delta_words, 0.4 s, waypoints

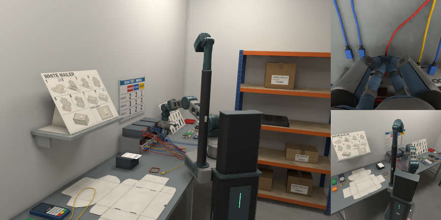R -6 683 2202, -11 99 4, -92 -8 -39, 0, tips 0 -8 160, 9 0 161, 0 8 159, -8 0 160. Base. Camera 731, 1 20 98, 100 -3 0

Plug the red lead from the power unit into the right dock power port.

R right 4 up 1 tipaway 1t500543463i443500439m500447442r555500441 B500500501
